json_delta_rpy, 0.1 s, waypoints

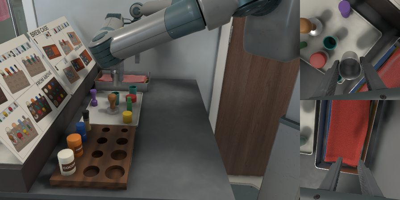R 733 103 143, 0 0 -100, 75 -66 0, 39. L 647 294 117, 0 0 -100, 100 7 0, 50. Base. Camera -319 894 571, 68 -57 -46, -64 -77 1

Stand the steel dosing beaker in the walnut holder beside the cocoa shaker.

{"right": {"position": {"x": -0.3, "y": 0.0, "z": 0.1}}, "left": {"position": {"x": -27.5, "y": 25.0, "z": 36.6}, "rotation": {"roll": 0.1, "pitch": 0.4, "yaw": 0.0}, "grip": 0.35}, "base": {"forward": -0.1, "left": 0.0, "turn_left": 0.0}}
